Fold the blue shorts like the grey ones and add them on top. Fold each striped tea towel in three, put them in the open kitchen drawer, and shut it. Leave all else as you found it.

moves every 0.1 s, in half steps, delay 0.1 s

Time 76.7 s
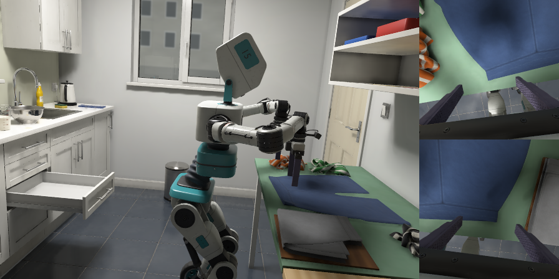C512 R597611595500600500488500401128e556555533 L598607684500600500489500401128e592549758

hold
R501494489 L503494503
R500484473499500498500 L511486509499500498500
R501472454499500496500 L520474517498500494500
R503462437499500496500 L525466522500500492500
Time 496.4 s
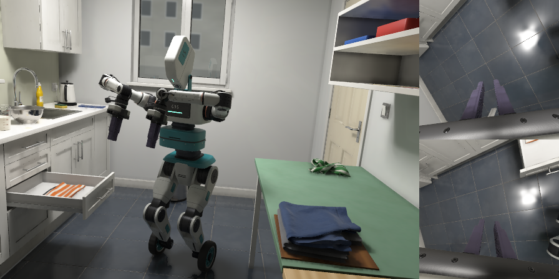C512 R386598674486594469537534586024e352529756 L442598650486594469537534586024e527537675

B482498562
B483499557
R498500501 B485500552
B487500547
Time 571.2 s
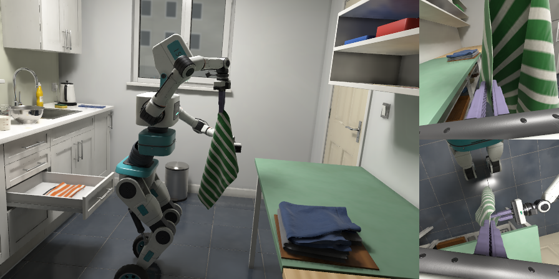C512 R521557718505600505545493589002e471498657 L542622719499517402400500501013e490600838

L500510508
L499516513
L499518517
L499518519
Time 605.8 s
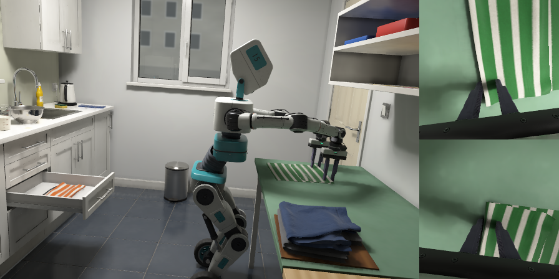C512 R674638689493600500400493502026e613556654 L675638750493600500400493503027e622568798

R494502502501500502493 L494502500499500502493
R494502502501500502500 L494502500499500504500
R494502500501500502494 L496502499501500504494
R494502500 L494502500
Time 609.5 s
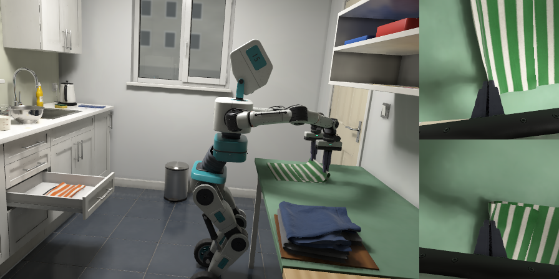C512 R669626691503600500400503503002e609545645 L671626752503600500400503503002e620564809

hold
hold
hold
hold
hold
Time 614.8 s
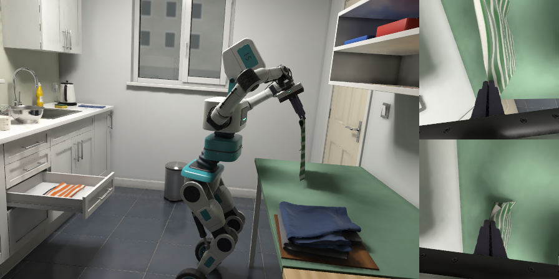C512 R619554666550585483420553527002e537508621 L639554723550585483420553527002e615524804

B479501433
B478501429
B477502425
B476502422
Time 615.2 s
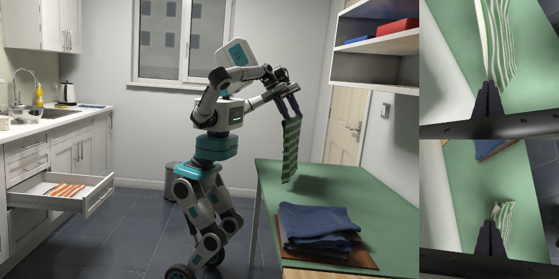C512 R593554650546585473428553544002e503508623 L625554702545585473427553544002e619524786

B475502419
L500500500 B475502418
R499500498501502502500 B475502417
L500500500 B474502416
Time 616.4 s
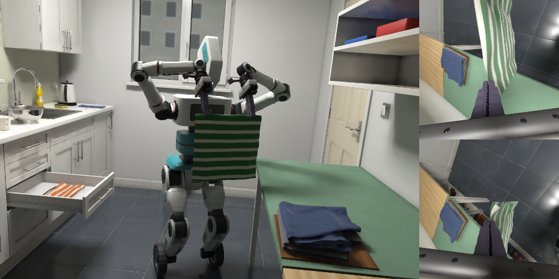C512 R493554641515585449476553581002e409508682 L551554658515585449476553581002e604524723

B479501434
B481501439
B483501444
L502500499 B485501449
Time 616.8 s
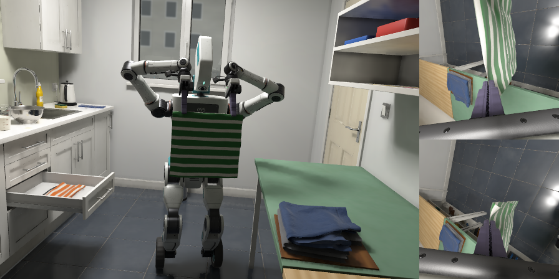C512 R468554651505585447492553584002e394508707 L529554656505585447492553584002e593524711

R502500499 B486501455
B488500461
B490500468
L502500499 B492500474
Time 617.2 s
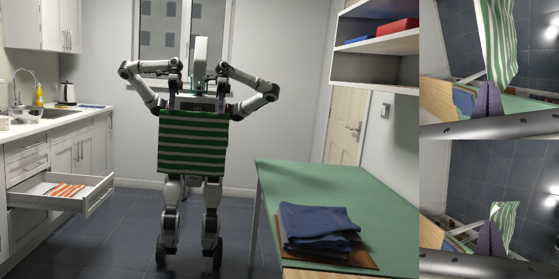C512 R454554659498585447502553585002e387508724 L514554658499585447502553585002e584524704

B494500480
R502500499 B496500487
B498500494
B500500496
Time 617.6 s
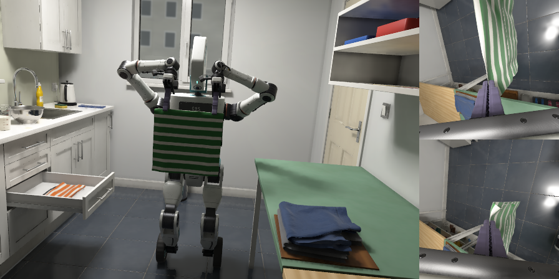C512 R449554663496585447506553585002e385508730 L510554658496585447506553584002e582524702

B501500493
R500500500 B502500486
L500500500 B504500479
B505500472
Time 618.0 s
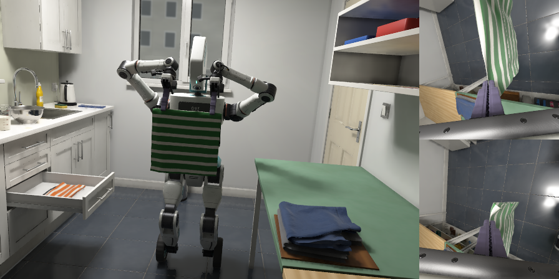C512 R445554663494585447509553584002e383508733 L505554657494585447509553584002e579524697

B506500465
R498500501 L498500501 B506500459
B507500454
L498500501 B509499448
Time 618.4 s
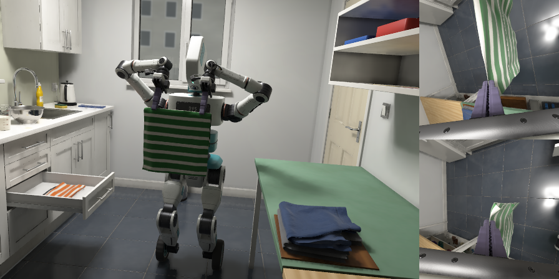C512 R431554667487585449519553583002e378508743 L490554653488585448519553582002e568524684

B510499442
B510499438
R499500502 B511500434
B512500429
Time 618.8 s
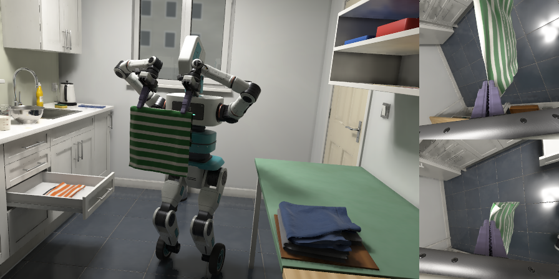C512 R410554675478585452534553578002e373508760 L466554650479585451534553578002e548524666

B512499425
L498500501 B513499423
B513499421
R500500500 B513499419
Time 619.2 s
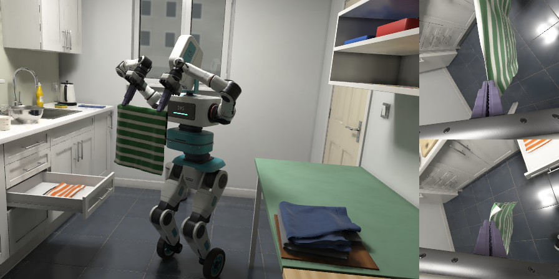C512 R387554690468585458552553567002e371508782 L436554653468585458551553567002e520524650

B514499417
B514499416
B514499416
B514499416
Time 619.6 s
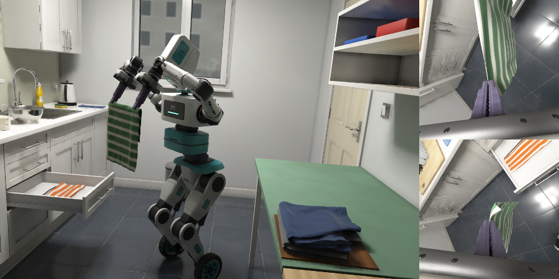C512 R367554712458585468567553552002e375508805 L405554664458585467567553552002e485524640

B514499417
B513499418
B513499420
B513499423
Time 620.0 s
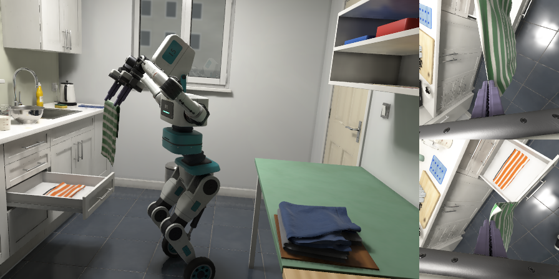C512 R354554738451585479578553534002e384508827 L378554683451585479578553534002e450524639

B512499426
B512499430
B511499434
B510499438
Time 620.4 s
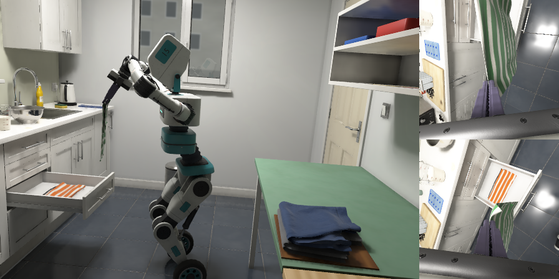C512 R347554763448585490583553516002e396508843 L359554703448585489583553517002e420524646

B509500442
B509500448
R499500498 B508500454
L499500498 B507500460
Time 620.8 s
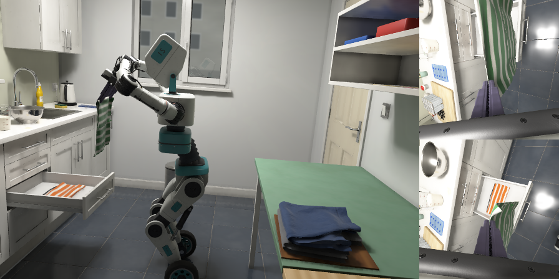C512 R346554782447585499585553503002e407508853 L348554721447585498585553503002e399524654

B505500466
B504499472
B504499478
R500500500 B503500485
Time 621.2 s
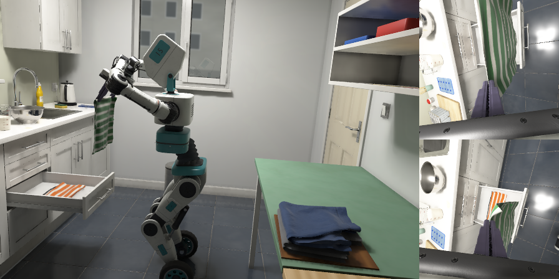C512 R347554793447585503585553495002e414508858 L344554732447585503585553495002e388524661

R499500496 L499500498 B501501493
B504500498
B516500500
L498502501 B531500500
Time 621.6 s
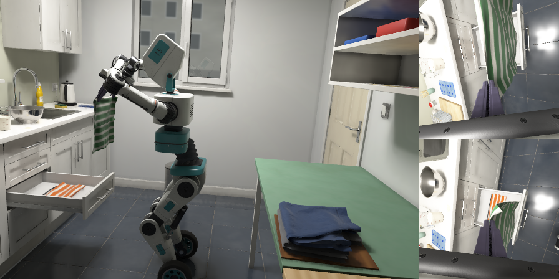C512 R346553794447585504584553494002e412508858 L341553733447584504584554494002e384524661

R492504502 B545500500
B553500500
L498500501 B553500500
B547500500
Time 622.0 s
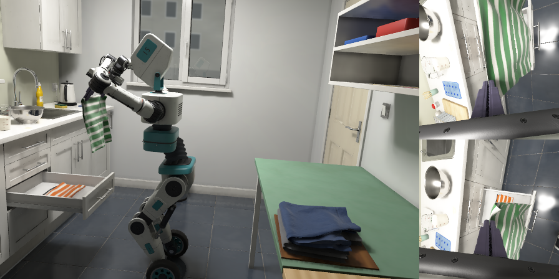C512 R323554795447585504585553494002e391508859 L319554735447585504585553494002e363524663

B535500500
L504498499500500500500 B519500500
hold
hold
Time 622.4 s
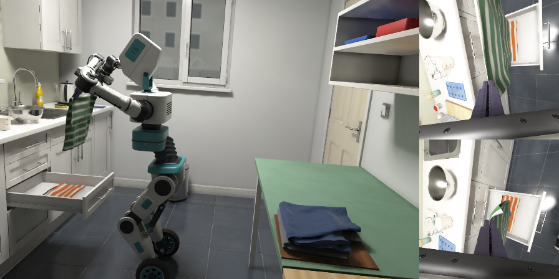C512 R313554796448585504585553494002e381508860 L309554735447585504585553494002e353524664

hold
hold
hold
hold
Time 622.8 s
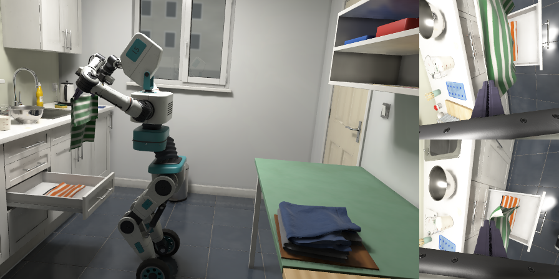C512 R314554796447585504585553494002e381508860 L310554735447585504585553494002e353524663

hold
hold
hold
hold
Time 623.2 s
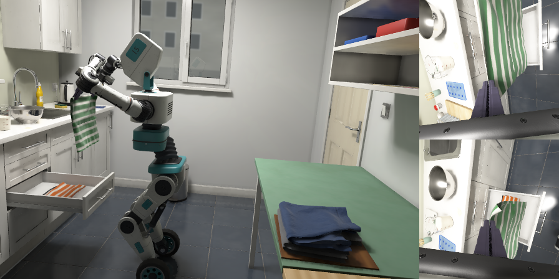C512 R314554796447585504585553494002e381508860 L310554735447585504585553494002e353524663

hold
hold
hold
hold
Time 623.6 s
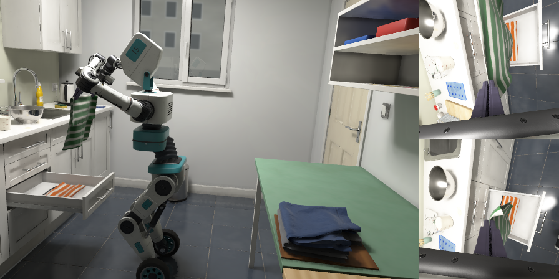C512 R314554796447585504585553494002e381508860 L310554735447585504585553494002e353524663

hold
hold
hold
hold
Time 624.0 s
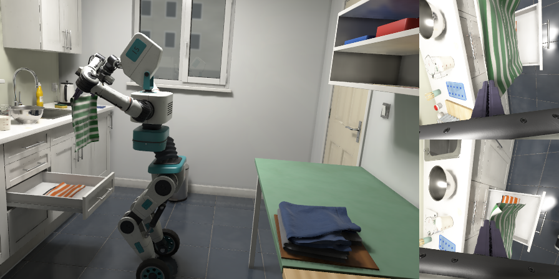C512 R314554796447585504585553494002e381508860 L310554735447585504585553494002e353524663

hold
hold
hold
hold
